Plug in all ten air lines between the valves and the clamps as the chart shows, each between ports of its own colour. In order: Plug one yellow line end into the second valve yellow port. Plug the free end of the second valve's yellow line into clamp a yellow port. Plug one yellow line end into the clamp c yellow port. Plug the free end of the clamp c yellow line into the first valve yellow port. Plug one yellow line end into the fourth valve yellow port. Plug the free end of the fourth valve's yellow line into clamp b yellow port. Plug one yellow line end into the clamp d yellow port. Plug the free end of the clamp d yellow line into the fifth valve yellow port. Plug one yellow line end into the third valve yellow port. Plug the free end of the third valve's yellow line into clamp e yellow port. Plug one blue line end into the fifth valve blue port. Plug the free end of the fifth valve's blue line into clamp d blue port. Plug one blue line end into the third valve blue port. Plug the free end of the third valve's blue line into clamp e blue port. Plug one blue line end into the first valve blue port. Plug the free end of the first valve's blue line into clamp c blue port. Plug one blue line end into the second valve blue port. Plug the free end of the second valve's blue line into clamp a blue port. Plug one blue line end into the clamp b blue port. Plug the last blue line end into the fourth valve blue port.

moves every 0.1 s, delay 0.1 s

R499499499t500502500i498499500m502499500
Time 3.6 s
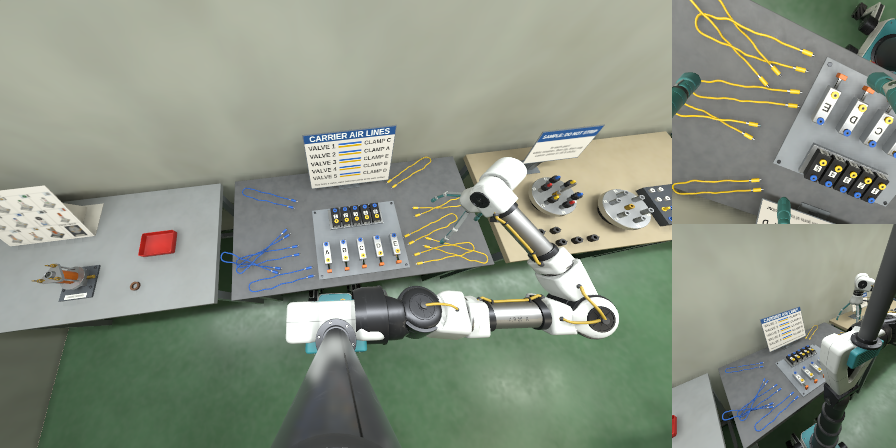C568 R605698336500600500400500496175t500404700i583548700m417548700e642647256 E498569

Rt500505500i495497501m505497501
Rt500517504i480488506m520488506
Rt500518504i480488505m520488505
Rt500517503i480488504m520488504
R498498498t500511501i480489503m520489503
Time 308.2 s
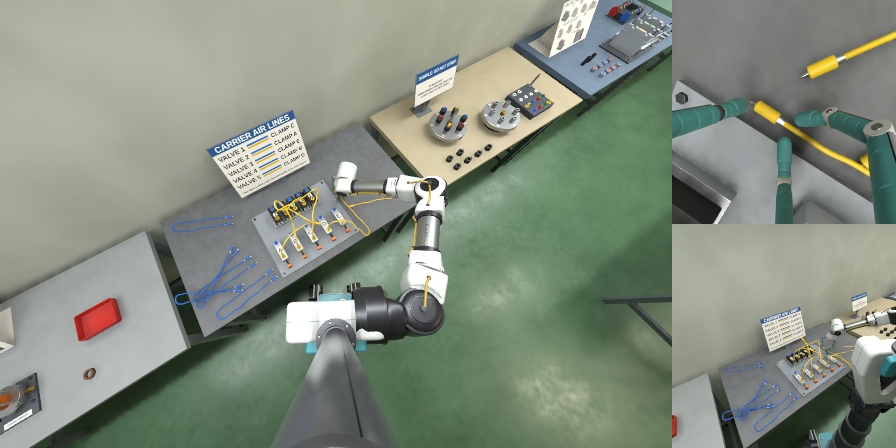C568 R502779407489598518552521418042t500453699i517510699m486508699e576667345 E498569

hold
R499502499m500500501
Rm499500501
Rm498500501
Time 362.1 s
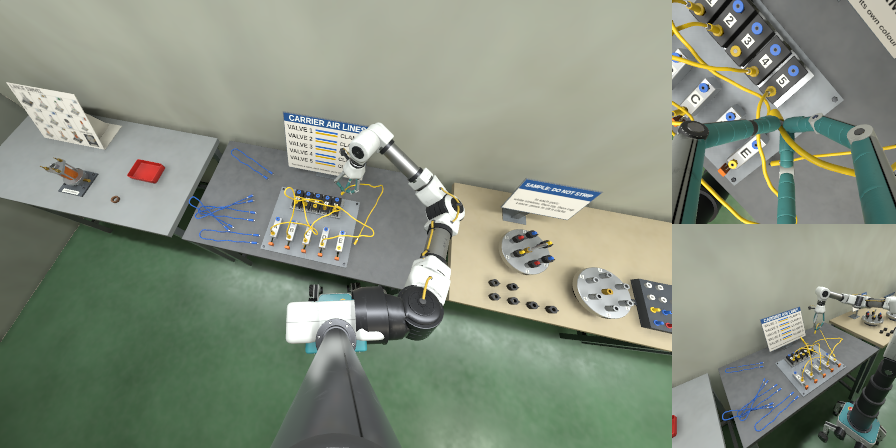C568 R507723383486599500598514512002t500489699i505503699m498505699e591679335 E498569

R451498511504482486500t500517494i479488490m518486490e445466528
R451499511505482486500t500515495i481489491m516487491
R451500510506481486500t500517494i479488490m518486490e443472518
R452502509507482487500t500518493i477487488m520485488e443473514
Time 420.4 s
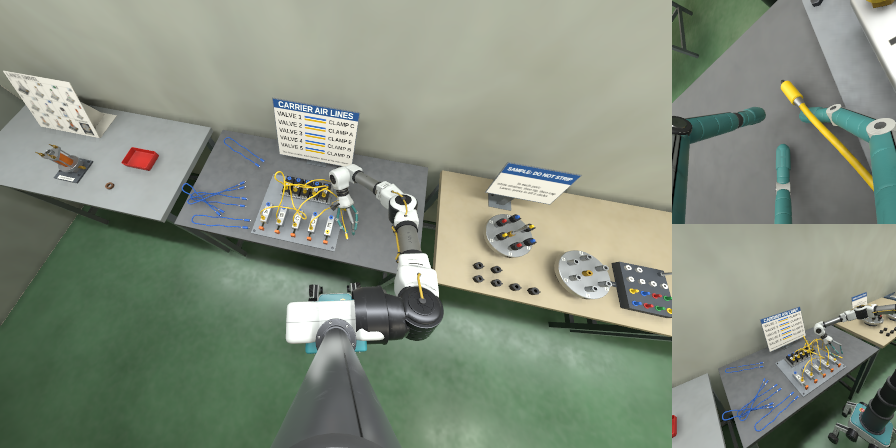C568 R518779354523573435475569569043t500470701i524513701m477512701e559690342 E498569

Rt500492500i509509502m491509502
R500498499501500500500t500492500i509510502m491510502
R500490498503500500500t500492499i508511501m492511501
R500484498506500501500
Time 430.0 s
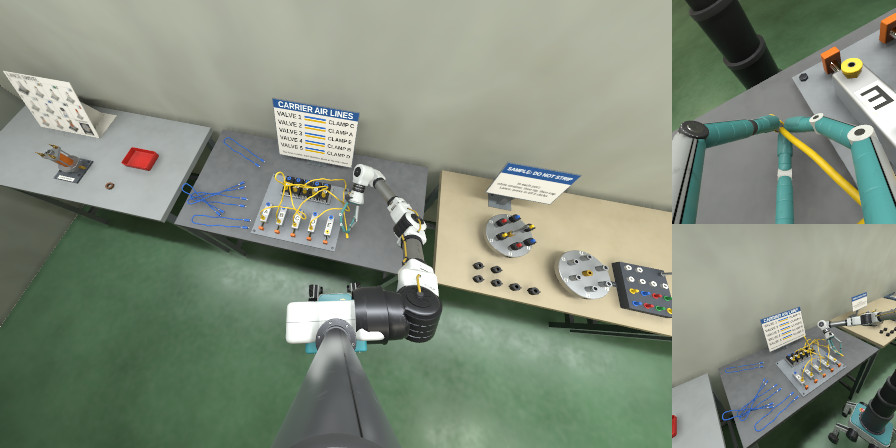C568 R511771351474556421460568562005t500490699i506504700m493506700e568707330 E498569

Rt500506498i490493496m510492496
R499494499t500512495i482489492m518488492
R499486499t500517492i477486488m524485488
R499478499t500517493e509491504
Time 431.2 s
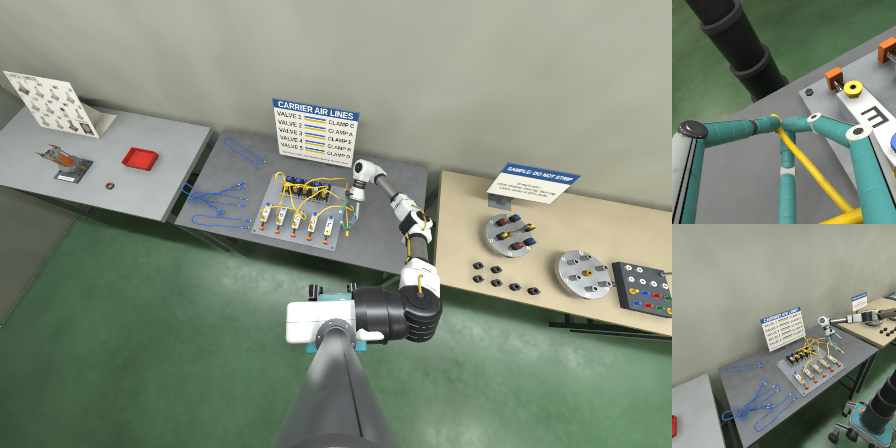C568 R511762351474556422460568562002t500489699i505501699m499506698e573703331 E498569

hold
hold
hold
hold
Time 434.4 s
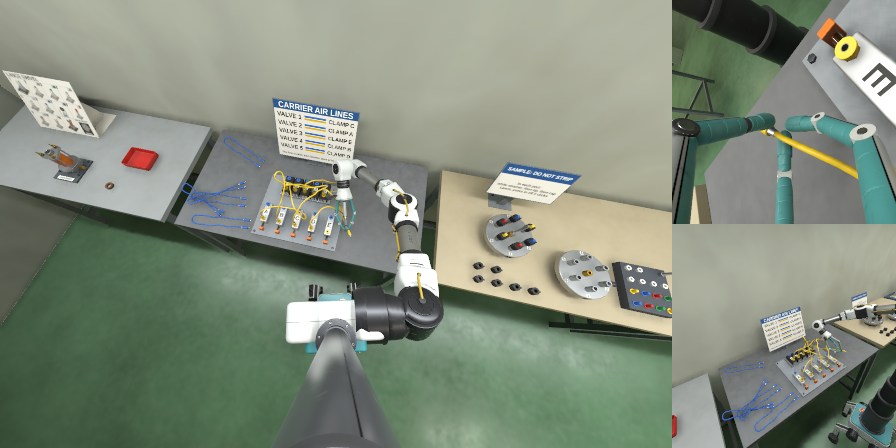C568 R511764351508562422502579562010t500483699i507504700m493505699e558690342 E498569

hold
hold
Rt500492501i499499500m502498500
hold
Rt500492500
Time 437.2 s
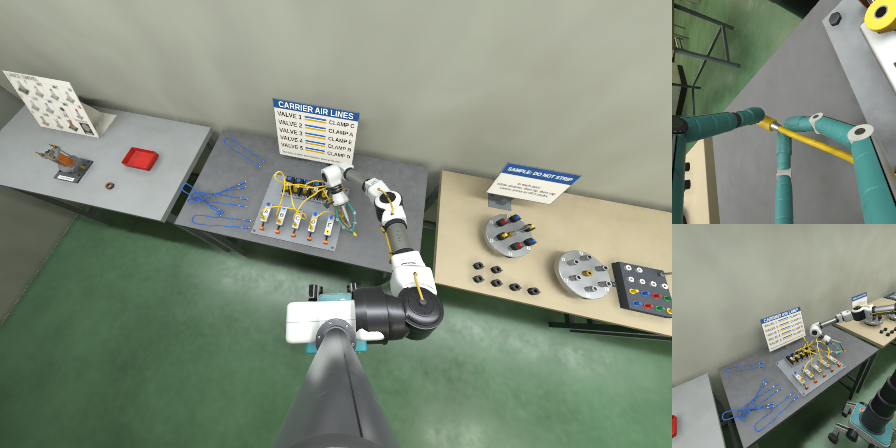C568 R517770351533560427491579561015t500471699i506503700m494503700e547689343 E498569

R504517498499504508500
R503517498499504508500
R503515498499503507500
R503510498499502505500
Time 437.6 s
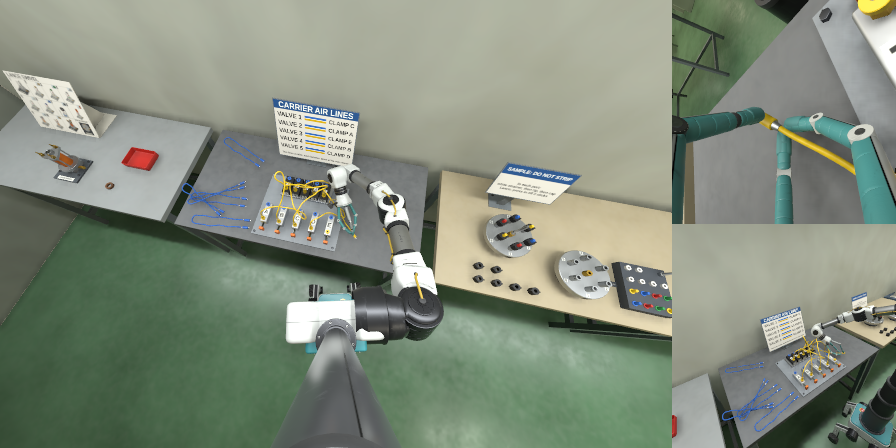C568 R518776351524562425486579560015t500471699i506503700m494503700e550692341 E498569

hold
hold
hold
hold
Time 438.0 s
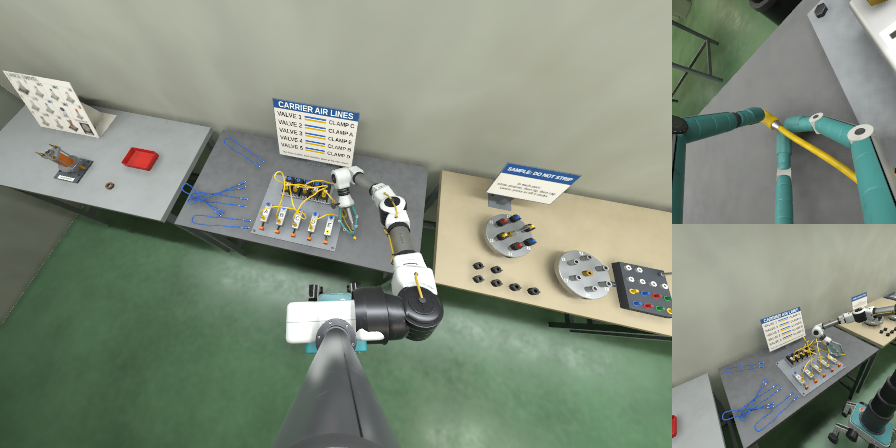C568 R519779351521562424484579560015t500471699i506503700m494503700e551693341 E498569

hold
hold
R498498499
hold
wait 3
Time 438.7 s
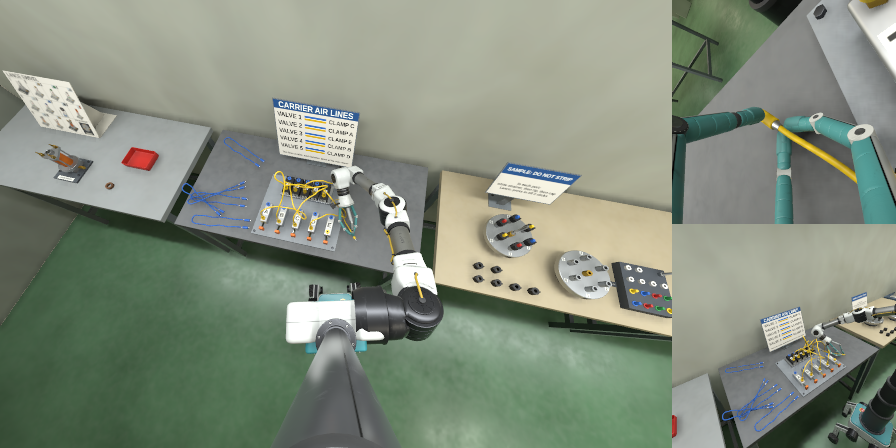C568 R518778351521562424484579560015t500471699i506503700m494503700e550693341 E498569

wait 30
R497499498500497500500
R495499497500494500500
R493500497500492500500
R493500497500492500500
hold
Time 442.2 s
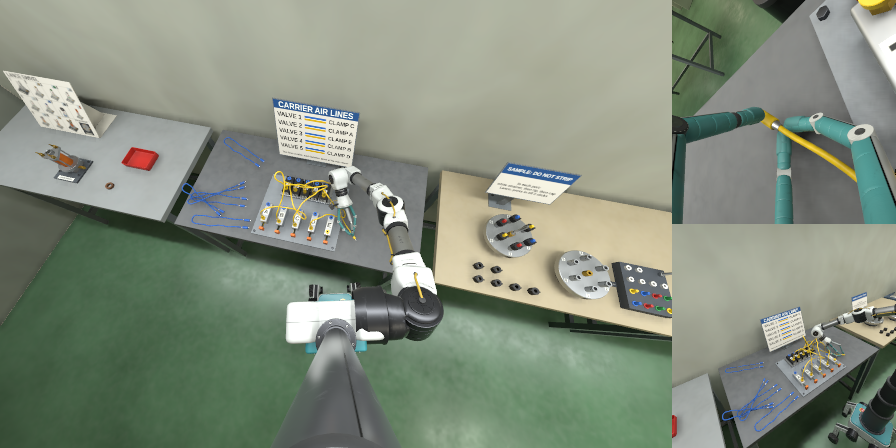C568 R517779351525562425481579559015t500471699i506503700m494503700e548693341 E498569

R497499498500497500500
hold
hold
hold
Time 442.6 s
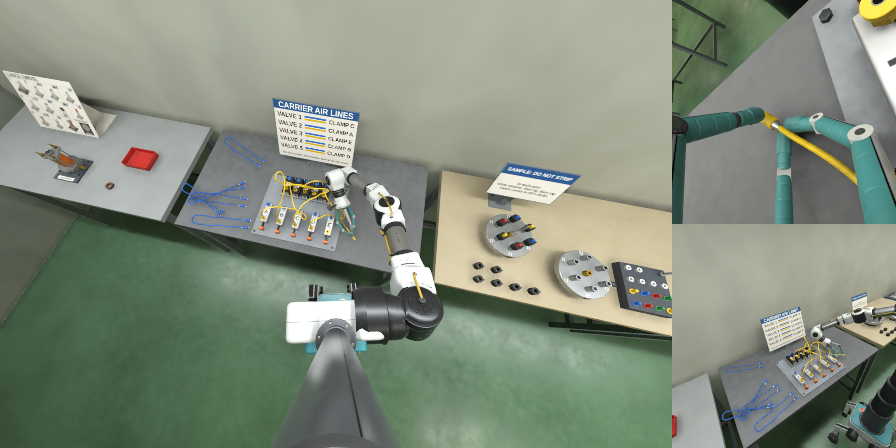C568 R517779350528562427478579557015t500471699i506503700m494503700e546693341 E498569

Rt500503502
hold
Rt500505501
Rt500508500
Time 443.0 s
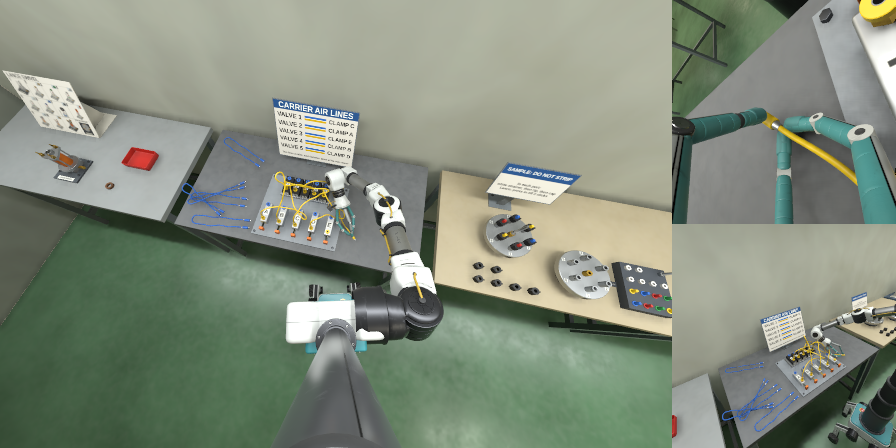C568 R517779350528562427477579558013t500475701i506503700m494503700e546693341 E498569

Rt500508500
Rt500508499
Rt500509499
Rt500510498m501498500
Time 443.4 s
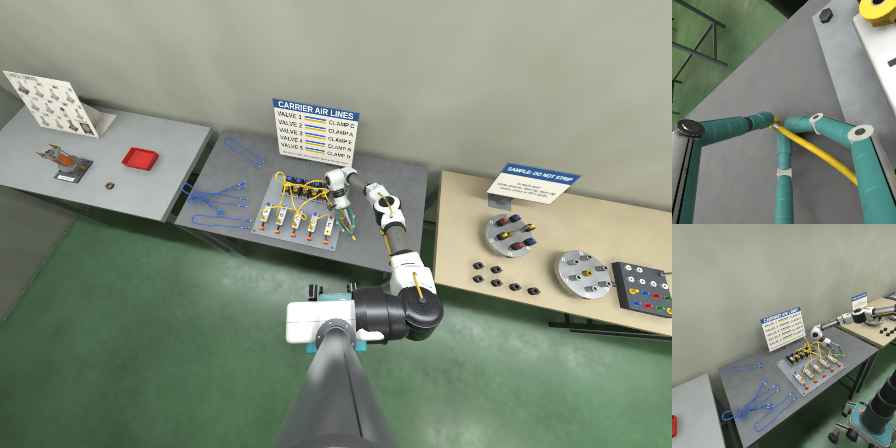C568 R517779350528562427477579558008t500483701i506504700m494504700e546693341 E498569

Rt500511497m501497499
Rt500511496m502495498
Rt500511497i499498499m503493498
Rt500510497i499496498m504491497
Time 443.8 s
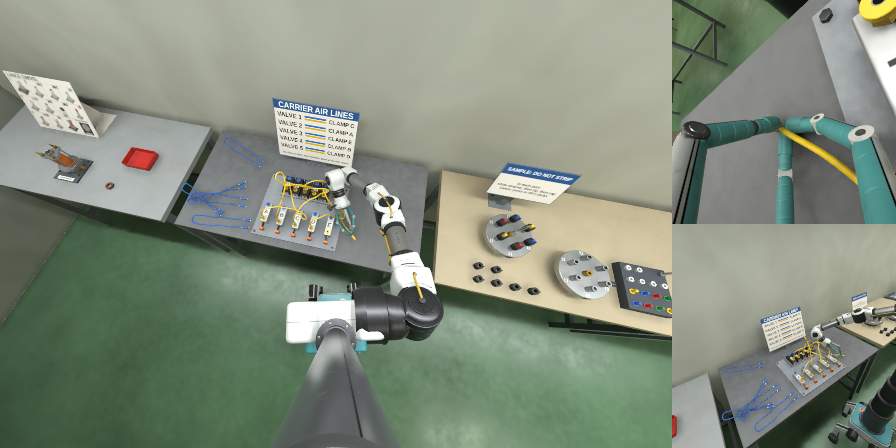C568 R517779350528562427477579558005t500490699i506505700m493506700e546693341 E498569

hold
Rt500502500i497497499m503497499
Rt500507497i491494496m508493496
R499497499t500512495i485491493m514490493
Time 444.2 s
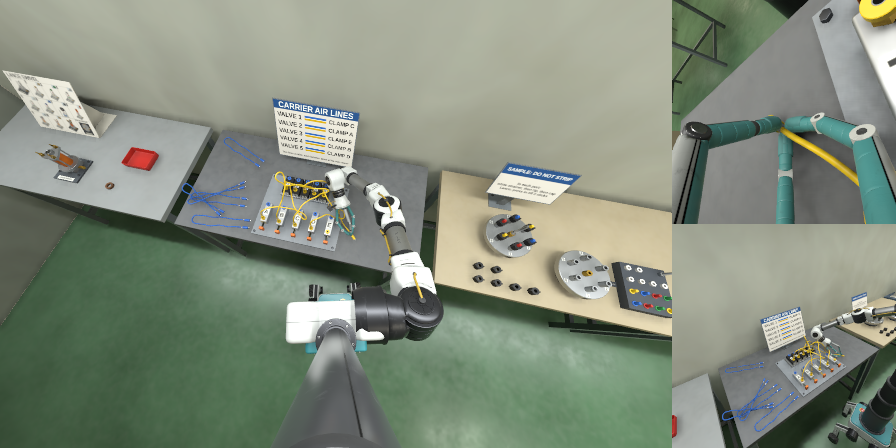C568 R517779350528562427477579558004t500490700i506504700m493506700e546693341 E498569

R500493499502501500500t500514495i483490493m517488492
R500488498504501501500i484490493e520488505
R500482498507502502500t500513495e531482507
R500479497508503503500
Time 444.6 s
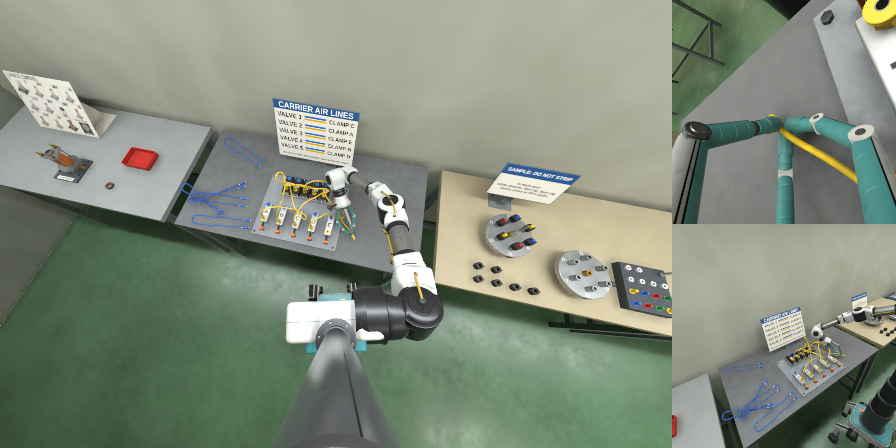C568 R517777350527564428478577560003t500491699i505503699m494505700e549691342 E498569

R500478498508504503500
R500481497507503503500
R499487498504502502500
hold
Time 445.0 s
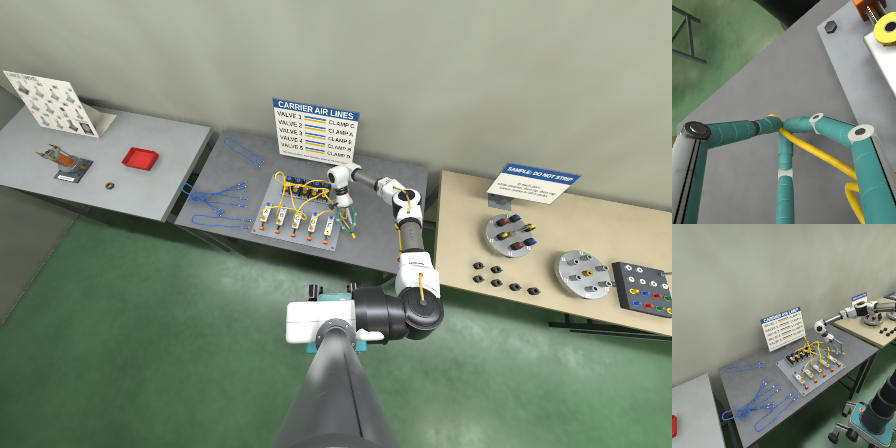C568 R517770350522572434477570568003t500491699i505503699m494505700e563684344 E498569

hold
hold
hold
hold
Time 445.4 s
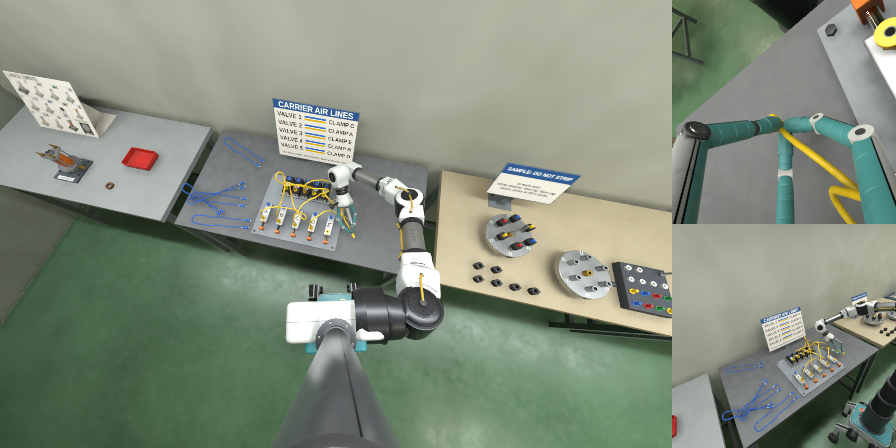C568 R516770350522572434477570568003t500491699i505503699m494505700e563684343 E498569

R497488496503500501500
R495475492507500503500
R492458487512501506500
R491448483515501508500t500514495i483490492m517488492
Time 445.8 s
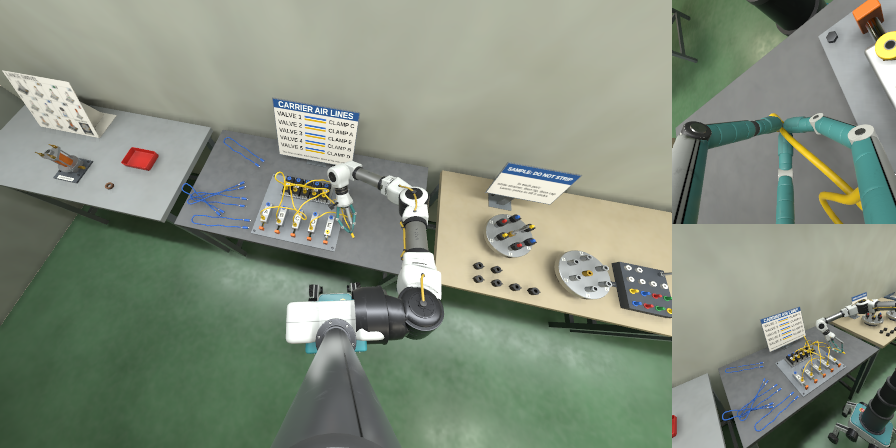C568 R515764349519577439475564573003t500491699i505503699m494505700e570679343 E498569

R487445482517501509500t500516494i481489491m519487491
R484449484518501510500t500518493i479487490m521486489
R481459487519501511500t500519493i478487489m522485489
R480469489520501512500t500517493i480488490m520486490
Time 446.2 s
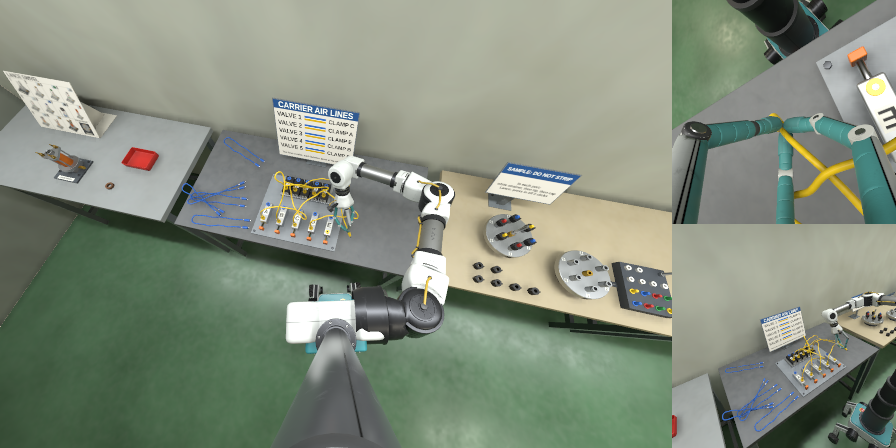C568 R509748345509590458470543585002t500491699i505503699m495505699e584669342 E498569

R479478492520500512500t500519493i478487489m522485489
R479485494520500512500t500517493i480488490m520486490e523488491
R478491496519499512500t500513495i484491493m515489493e519491492
R477494496519499513500
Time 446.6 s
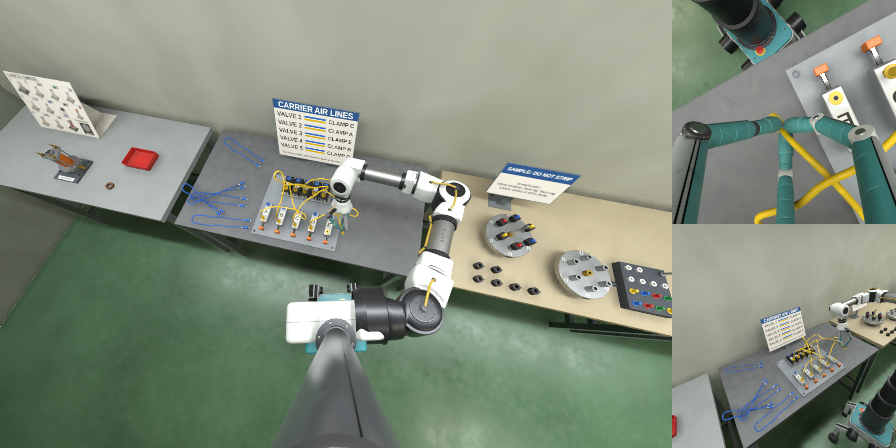C568 R502742345495598481465516592002t500491699i505503699m495505700e591664339 E498569

R477497497519499513500
R477499497520499513500
R478501497520498513500
R478503498519498512500
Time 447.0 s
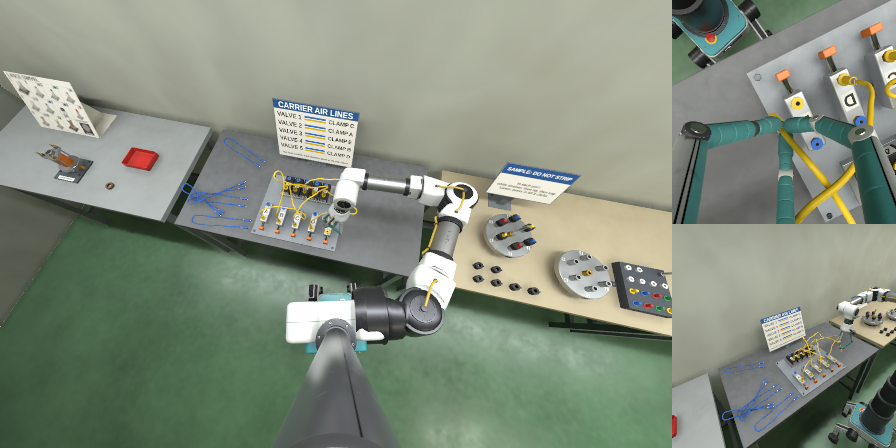C568 R493742346481598504463489592003t500491699i505503699m494505700e595664337 E498569

R482508500515498510500
R487514503510499507500
R492517507506499504500
R496517511
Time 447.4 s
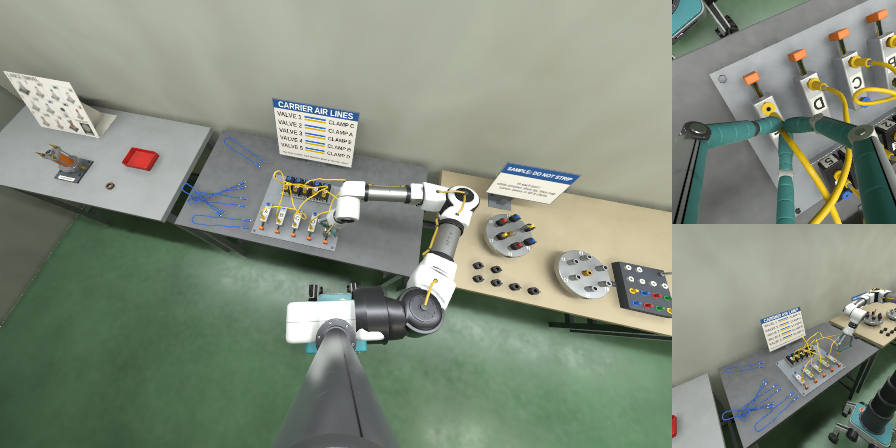C568 R487746348471594517464472589003t500491699i505503699m495506700e596668336 E498569

R498511509
hold
hold
hold
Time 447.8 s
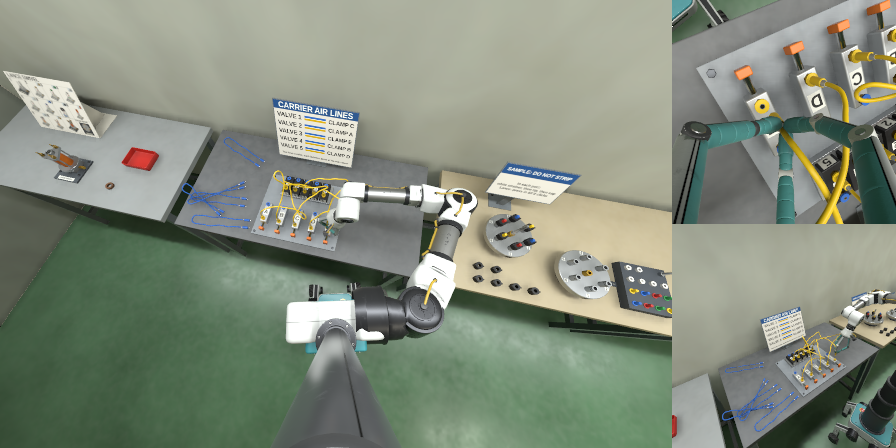C568 R487749350470594518463471589003t500491699i505503699m494505700e596669335 E498569

hold
hold
R498505497501501498500
R497512496502502496500
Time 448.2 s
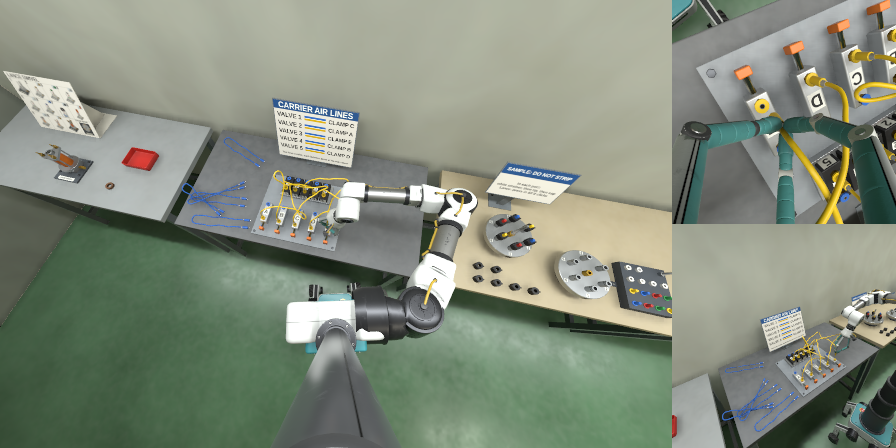C568 R487749350471594519464471589003t500491699i505503699m494505700e596669336 E498569

R496516495502502494500
R496516496502502494500
R497514497
R499511498
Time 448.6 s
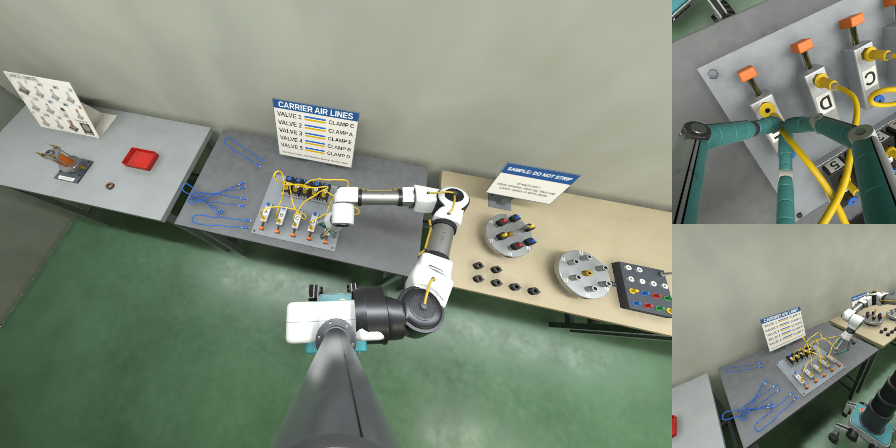C568 R487755349477595521464472589003t500491699i505503699m494505700e591672338 E498569

R499509499
R499507499
R499507498
R499507498t500514495i483490492m517488492
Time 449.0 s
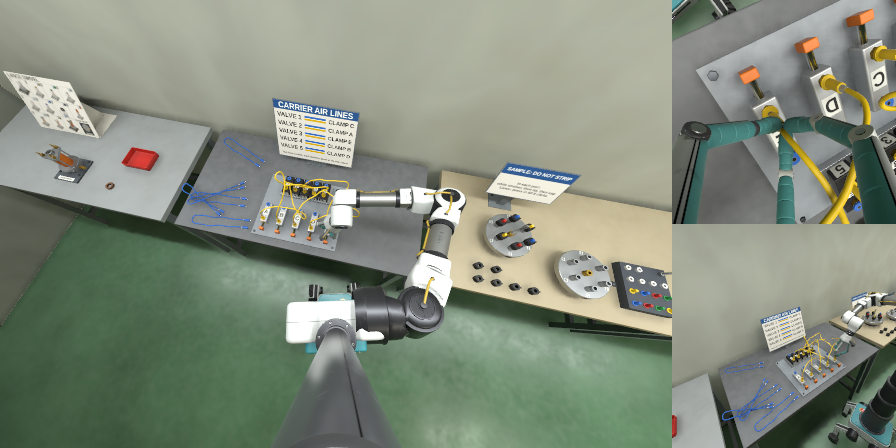C568 R487758350477595521464471589003t500491699i505503699m494506700e590673338 E498569

Rt500516494i481489491m519486490
Rt500517493i479487489m521485489
Rt500518493i478486489m522484488
hold
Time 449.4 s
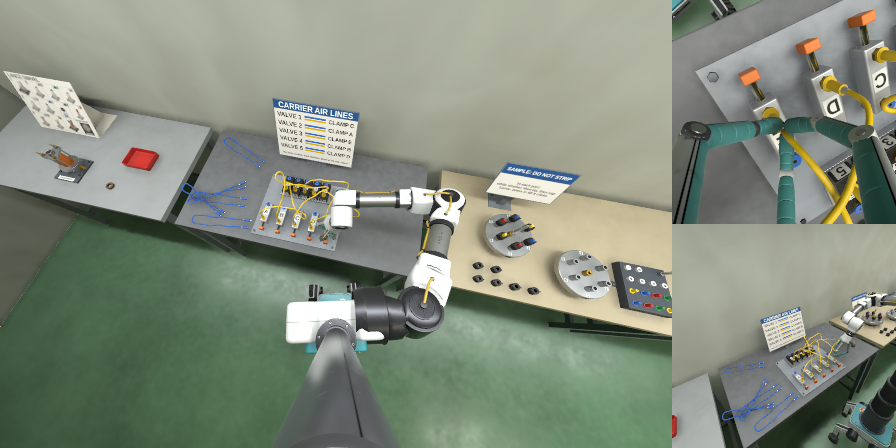C568 R487759350477595521464471589002t500492699i505504699m495506699e590674338 E498569

hold
R500505500
R501506500
R502507500
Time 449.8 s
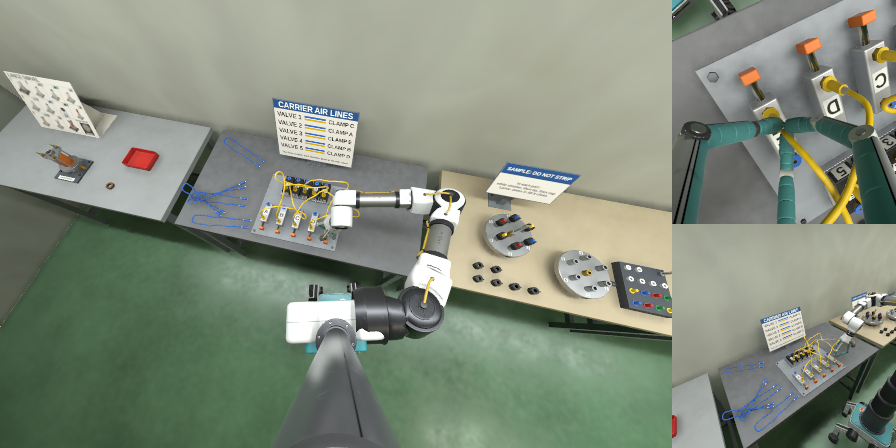C568 R487759350477595521464471589002t500492698i505504699m495506699e590674338 E498569

R502508500
hold
hold
hold
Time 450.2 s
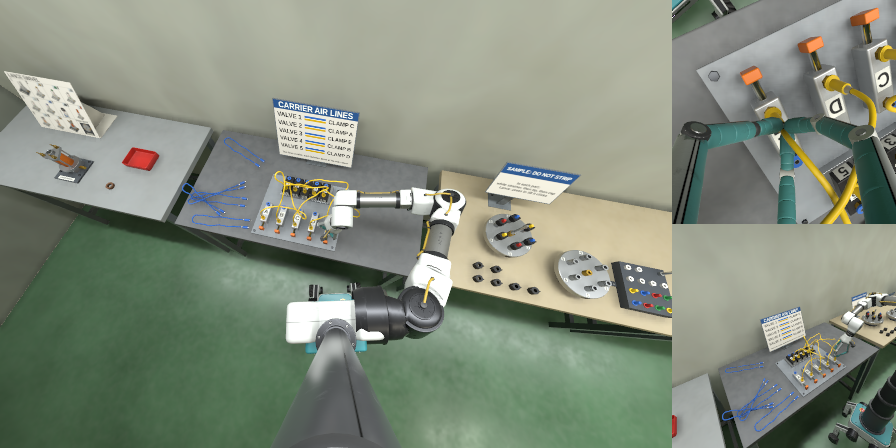C568 R487760350477595521464471589002t500492698i505504699m495507699e590674338 E498569

hold
hold
hold
R499505499
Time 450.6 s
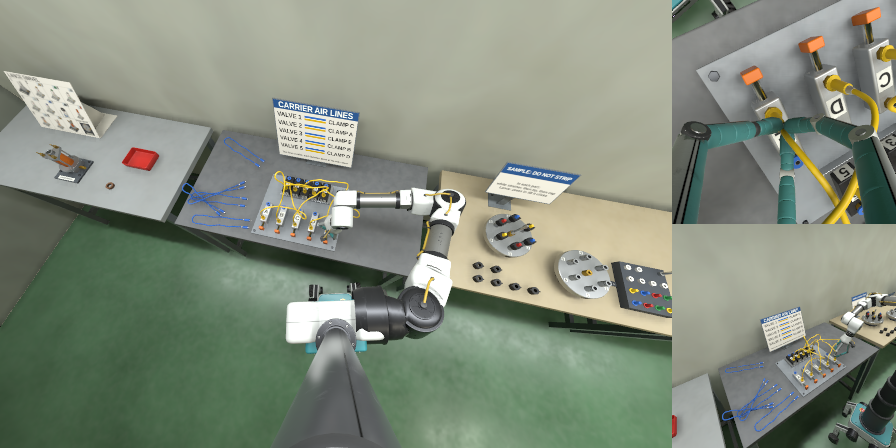C568 R487760350477595521464471589002t500492698i505504699m495507699e590674338 E498569

R499506499
R498508499
R498508500500500499500
R499508500
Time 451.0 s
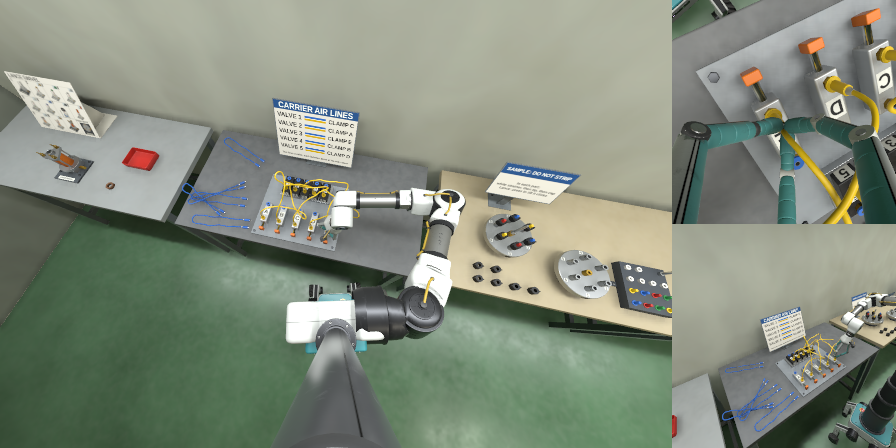C568 R487760350477595521464471589002t500492698i505504699m496507699e590675338 E498569

hold
hold
R499504500
R499500500
R499497500
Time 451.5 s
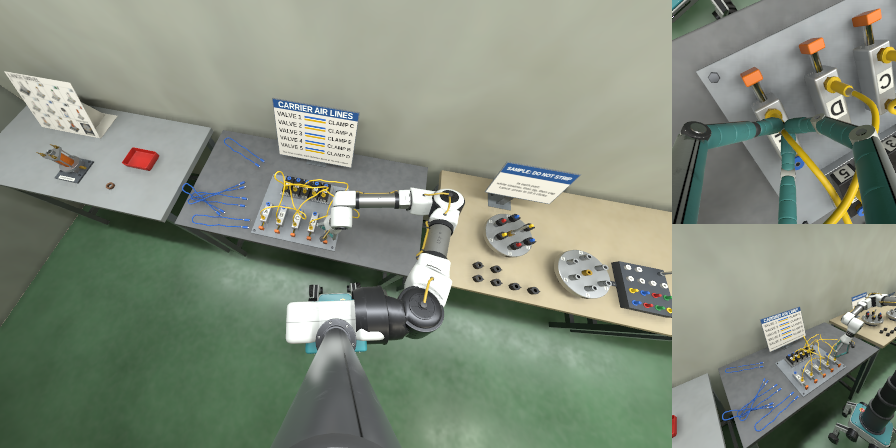C568 R487760350477595521464472589002t500492698i505504699m496507699e589674339 E498569

R499495500
hold
hold
R499496499
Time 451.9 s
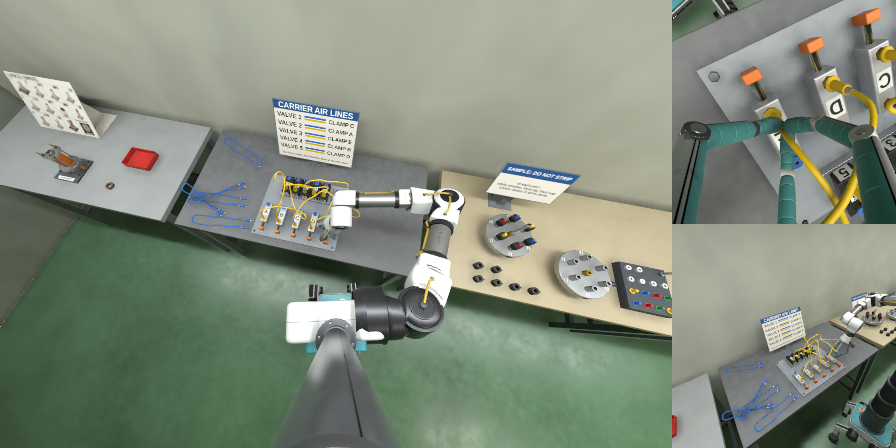C568 R487760349478595521464472589002t500491699i505503699m496507699e590674338 E498569

hold
hold
Rt500495499i504503499m496502499
Rt500494500
Rt500495499
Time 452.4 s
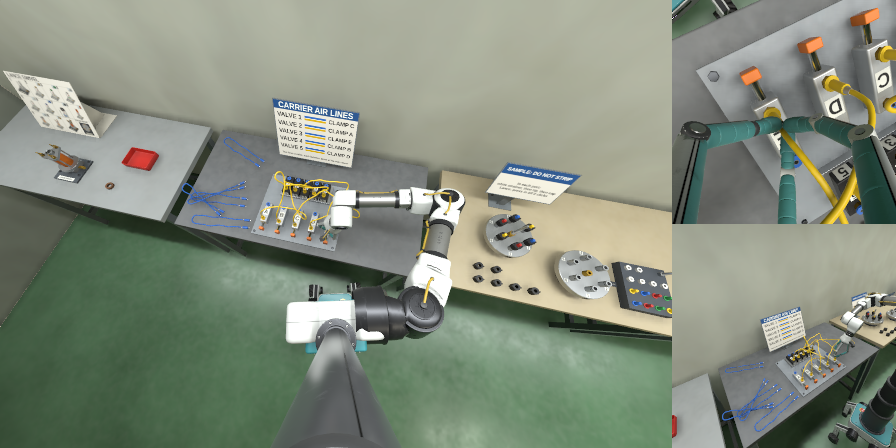C568 R487759349478595521464472589004t500489698i505503698m496507698e590674338 E498569

Rt500492501i506504500m494502500
Rt500491501i508504501m492502501
Rt500490502i508504502m491502502
Rt500490501
